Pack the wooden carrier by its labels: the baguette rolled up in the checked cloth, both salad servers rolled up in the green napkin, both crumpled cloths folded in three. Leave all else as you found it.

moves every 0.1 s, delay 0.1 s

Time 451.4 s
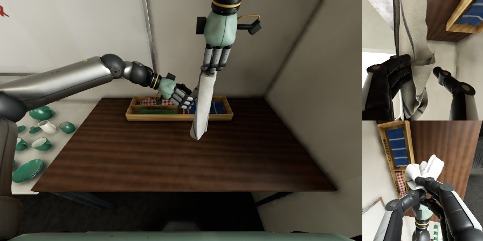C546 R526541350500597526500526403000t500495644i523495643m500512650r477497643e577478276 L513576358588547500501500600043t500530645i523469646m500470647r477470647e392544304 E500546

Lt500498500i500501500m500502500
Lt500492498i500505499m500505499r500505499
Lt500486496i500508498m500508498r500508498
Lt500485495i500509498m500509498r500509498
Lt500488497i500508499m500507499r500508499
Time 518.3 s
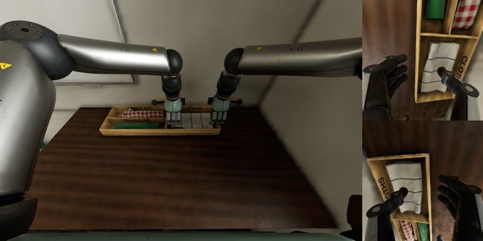C546 R547610363500598518500518402064t500459645i523540647m500540647r477540647e600517302 L491610362500598517500483598063t500541645i523460647m500460647r477460647e428518312 E500546

R497488475t500487500i500512500m500512500r500512500 L478488476t500513500i500488500m500488500r500488500e474489489
R498489476t500487500i500512500m500512500r500512500 L479488477500500500500t500513500i500488500m500488500r500488500
R499488476t500487500i500512500m500512500r500512500 L479488476t500513500i500488500m500488500r500488500
R498488475t500487499i500512499m500512499r500512499 L478488476t500514500i500488500m500488500r500488500e477488485
R498487475t500488499i500512499m500512499r500512499 L478488476t500512500i500488500m500488500r500488500e480483482
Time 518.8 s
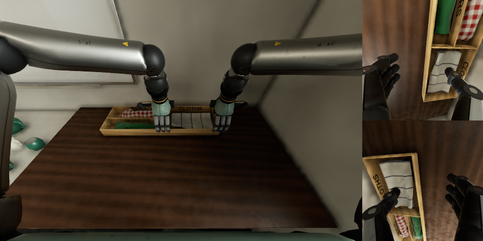C546 R546605352500598518500518402095t500443646i523556647m500556647r477556647e604514298 L481605351500598518500482598094t500556645i523444647m500444647r477444647e416513307 E500546

R498487475t500491499e503490491 L478488475t500510500m500491500e479486482
R498488475t500494500i500505500m500505500r500505500e501485489 L479488476t500507499r500495499e478492483
R498489476t500496500e500483487 L479488477t500504500
R499488475t500498500 L479488476t500501500
R499488475 L479488476
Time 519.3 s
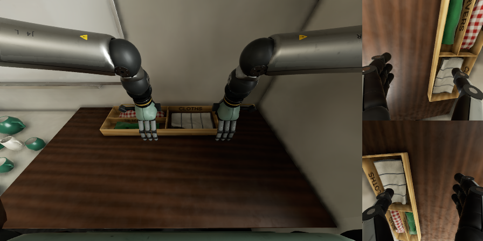C546 R545599339500598518500518402119t500431645i523568646m500568646r477568646e607508292 L469598339500598518500482598120t500569645i523432647m500432647r477432647e404507297 E500546

R498488475 L479488476e480490476
R498488477499500499500 L481489478e483487475
R500492485 L488492485
hold
R500501500 L500500500
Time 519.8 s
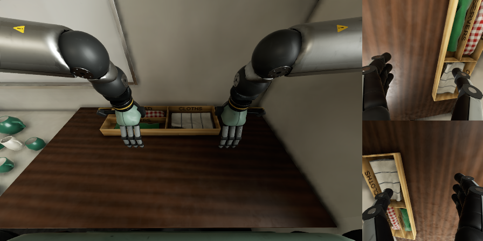C546 R544593328500598518500518402120t500430645i523568647m500568646r477568647e610504287 L459593329500598518500482598120t500570645i523432647m500432647r477432646e394503286 E500546

hold
hold
hold
hold
L501499498
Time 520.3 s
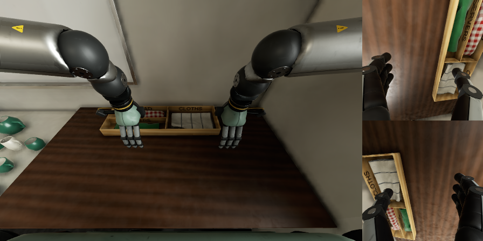C546 R544593328500599517500517401120t500430645i523568647m500568646r477568647e609504287 L459593328500598518500482598120t500570645i523432647m500432647r477432646e394503286 E500546

hold
hold
R500499499
hold
hold
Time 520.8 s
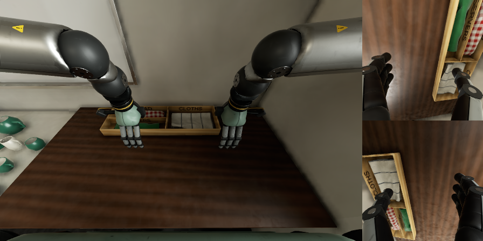C546 R544593328500599517500517401120t500430645i523568647m500568646r477568647e609504287 L459593328500598518500482598120t500570645i523432647m500432647r477432646e394503286 E500546

hold
hold
hold
hold
hold
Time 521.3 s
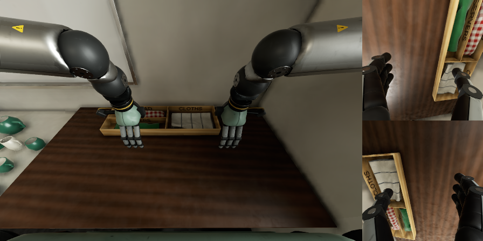C546 R544593328500599517500517401120t500430645i523568647m500568646r477568647e609504287 L459593328500598518500482598120t500570645i523432647m500432647r477432646e394503286 E500546

done
